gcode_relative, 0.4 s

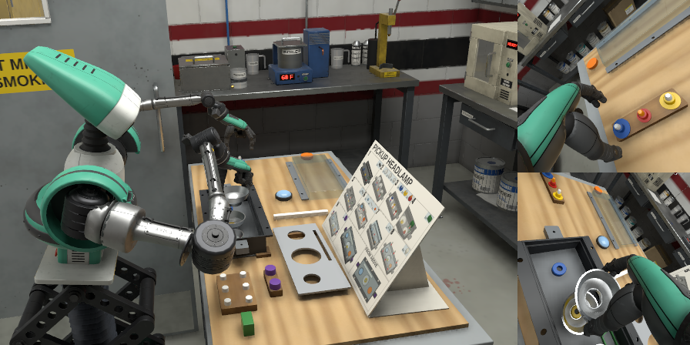R 416 70 130, 0 1 -100, 79 61 0, 89, tips 15 -6 124, 24 99 126, 6 97 125, -10 43 56, -22 41 51. L 492 541 91, 1 0 -100, -100 -2 -1, 78, tips 15 0 124, 24 -93 125, 6 -93 125, -10 -40 66, -22 -40 60. Base. Camera 293 -1270 773, 14 91 -40, 99 -16 -3

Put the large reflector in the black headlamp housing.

T1 G91 G1 X-11.1 Y76.3 Z-23.9 A-0.1 B0.0 C3.9 S73.8
T2 G91 G1 X0.0 Y0.0 Z0.0 A0.0 B0.0 C0.0 S77.7
